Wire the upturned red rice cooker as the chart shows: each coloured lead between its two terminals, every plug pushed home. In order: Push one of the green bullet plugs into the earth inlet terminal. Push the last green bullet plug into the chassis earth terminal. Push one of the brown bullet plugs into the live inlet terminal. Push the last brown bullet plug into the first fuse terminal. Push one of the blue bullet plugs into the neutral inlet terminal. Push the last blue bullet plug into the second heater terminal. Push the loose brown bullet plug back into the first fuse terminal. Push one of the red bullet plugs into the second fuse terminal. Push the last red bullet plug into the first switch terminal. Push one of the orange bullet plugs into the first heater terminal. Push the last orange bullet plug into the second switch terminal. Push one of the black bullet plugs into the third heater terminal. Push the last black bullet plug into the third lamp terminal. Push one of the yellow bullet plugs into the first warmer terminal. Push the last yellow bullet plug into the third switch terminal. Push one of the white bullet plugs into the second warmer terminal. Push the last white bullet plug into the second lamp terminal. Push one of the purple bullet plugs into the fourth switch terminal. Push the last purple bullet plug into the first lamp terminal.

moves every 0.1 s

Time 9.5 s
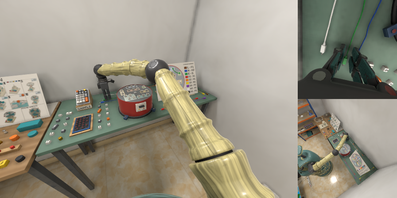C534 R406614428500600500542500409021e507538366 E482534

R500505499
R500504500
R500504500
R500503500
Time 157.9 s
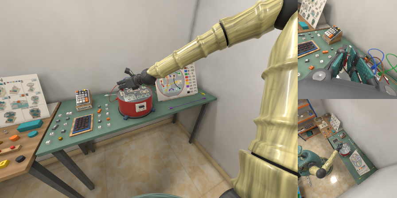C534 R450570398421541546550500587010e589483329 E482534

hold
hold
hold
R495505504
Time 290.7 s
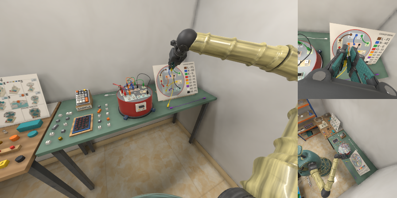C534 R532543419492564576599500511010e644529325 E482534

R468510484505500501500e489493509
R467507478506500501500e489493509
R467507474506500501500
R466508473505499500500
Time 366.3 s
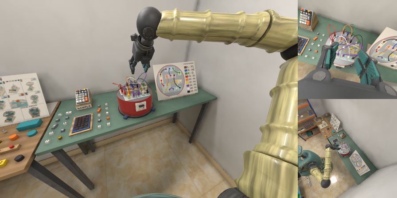C534 R482535383474579556591501541060e616504334 E482534

R497470508490500496500e481487503
R498481504494500497500
R498492502
R499498501
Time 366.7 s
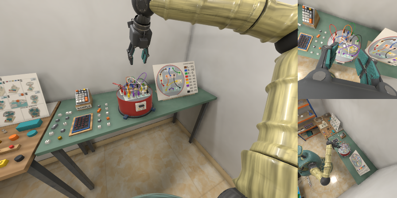C534 R481526385478586547591500541060e610500334 E482534

hold
hold
hold
hold
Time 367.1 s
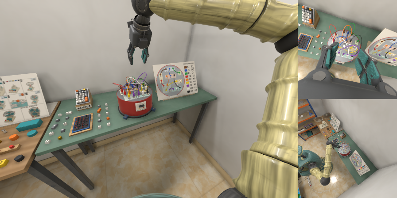C534 R481526385478586547591500541060e610500334 E482534

hold
hold
hold
hold
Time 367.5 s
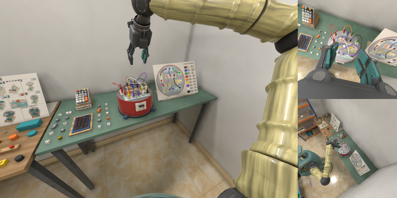C534 R481526385478586547591500541060e610500334 E482534

done
